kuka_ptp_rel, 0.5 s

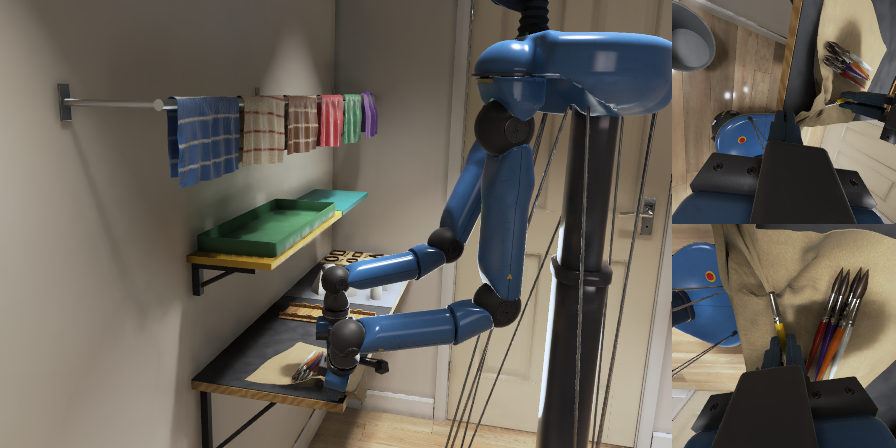R joints -36 18 67 2 -84 -66, 451 63 780, -1 4 -100, 98 20 0, 10. L joints 24 -8 94 33 -85 -23, 411 229 793, 25 -49 -84, -1 -87 50, 3. Torso joints 738. Base. Camera 106 1441 1468, 24 -95 -22, -97 -25 2

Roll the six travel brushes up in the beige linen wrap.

R: GRIP(0.0)
L: PTP_REL {A1 0.06, A2 -0.10, A3 1.44, A4 -0.05, A5 -1.16, A6 0.67}
L: GRIP(0.0)
